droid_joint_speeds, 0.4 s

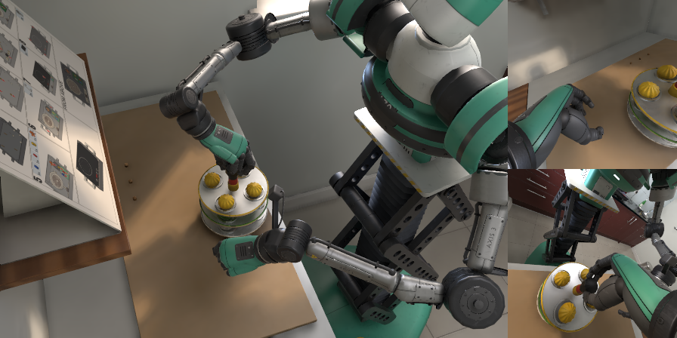R joints 58 39 -56 91 103 -105 -90, 395 -134 192, 0 0 -100, -78 62 0, 25, tips 15 26 124, 24 66 125, 6 66 125, -10 40 61, -21 40 55. L joints 34 38 -50 105 48 -54 39, 469 29 112, -13 -40 -91, -95 31 0, 28, tips 15 -17 124, 15 -76 125, 6 -44 74, -10 -40 66, -21 -39 59. Torso joints 377. Base. Camera 718 610 1152, -29 -57 -77, -89 45 0

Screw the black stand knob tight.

[-0.07, 0.09, 0.06, 0.11, 0.00, 0.16, 0.22, 0.90, 0.000, 0.008, -0.005, -0.001, -0.003, 0.000, 0.000, -0.003, -0.003, 0.000, 0.001, -0.004, -0.002, 0.002, -0.008, 0.00, 0.00, 0.00, 0.01, 0.00, 0.00, 0.00, 0.72, 0.000, 0.000, 0.000, 0.000, 0.000, 0.000, 0.000, 0.000, 0.000, 0.000, 0.000, 0.000, 0.000, 0.000, 0.000, 0.000, 0.000, 0.000, 0.000]
